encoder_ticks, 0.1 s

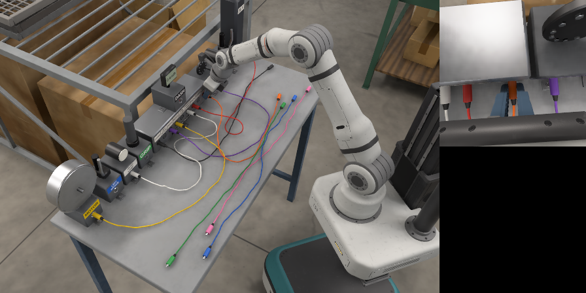R joints 64 37 92 13 28 -26, 377 -594 888, 27 -31 -91, -75 -67 1, 12. Torso joints 431. Base. Camera 711 588 1956, -21 -63 -75, -95 31 0
2774,2473,3093,2192,2364,1756,12,431,0,0,2048

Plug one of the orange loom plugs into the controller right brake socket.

2774,2471,3095,2192,2364,1756,22,431,0,0,2048
